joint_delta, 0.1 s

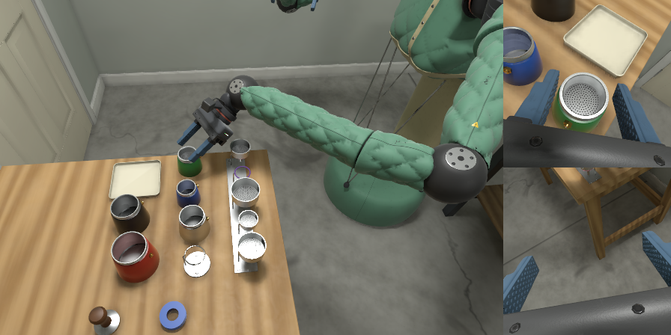R joints 48 30 -33 138 -116 87 14, 592 -5 278, 37 70 -61, 89 -45 3, 110. L joints 74 50 -84 100 -157 72 84, 948 348 78, 76 31 -57, 38 -93 0, 58. Torso joints 622. Camera 903 950 757, -13 -60 -79, -98 18 3

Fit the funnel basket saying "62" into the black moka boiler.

L503502502503504503497506
